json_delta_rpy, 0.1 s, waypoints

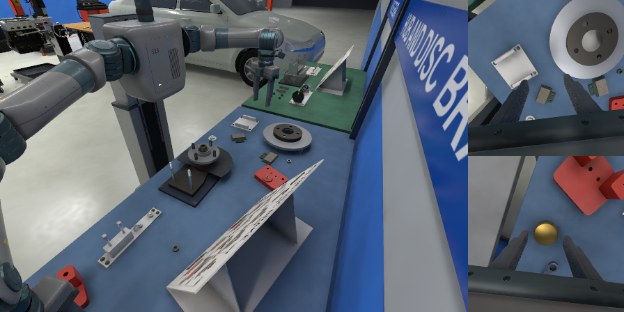R 528 -783 57, 0 0 -100, -26 96 0, 71. L 500 200 181, 0 0 -100, 92 -38 0, 71. Base. Camera 838 -722 607, -36 70 -62, 88 48 2

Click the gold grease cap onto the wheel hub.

{"right": {"position": {"x": 0.0, "y": 0.4, "z": -35.8}, "rotation": {"roll": 0.1, "pitch": -0.3, "yaw": 0.6}}, "left": {"position": {"x": -0.2, "y": 0.5, "z": -0.3}}}
